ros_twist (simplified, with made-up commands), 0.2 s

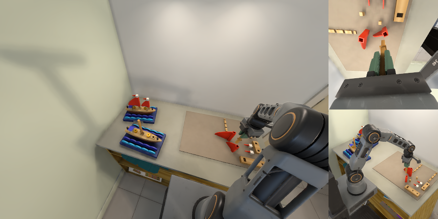R 469 -160 1001, 1 -1 -100, -97 -26 0, 11. Base. Camera 18 189 1556, 67 19 -71, 27 -96 0

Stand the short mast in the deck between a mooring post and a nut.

twist: {linear: {x: -0.049, y: 0.231, z: 0.019}, angular: {x: 0.01, y: 0.00, z: 0.51}}
gripper: {position: 0.000}
cmd_vel: {linear: {x: 0.000, y: 0.000}, angular: {z: 0.00}}
